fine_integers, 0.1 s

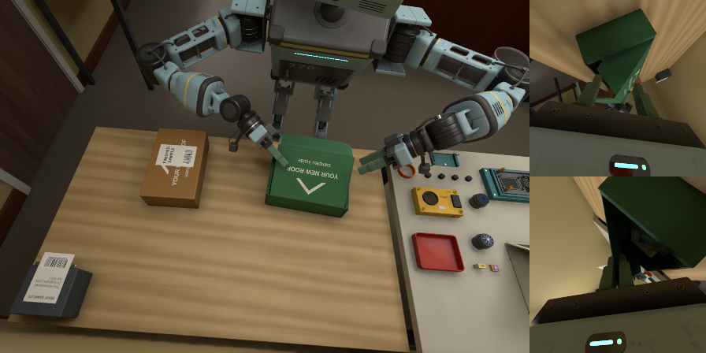R 532 -68 130, 52 77 -36, -57 -1 -82, 7. L 512 158 150, 18 -72 -67, 82 -26 51, 56. Base. Camera 954 -96 805, -48 -3 -88, -15 99 5
53182,-6841,13011,-16687,9987,-679,656,51186,15825,14970,19996,11823,-2916,5593,0,0,0

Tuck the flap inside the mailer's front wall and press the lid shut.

53214,-6914,12881,-16607,10012,-615,138,48650,14937,17604,18891,14036,-2076,5593,2,5,0
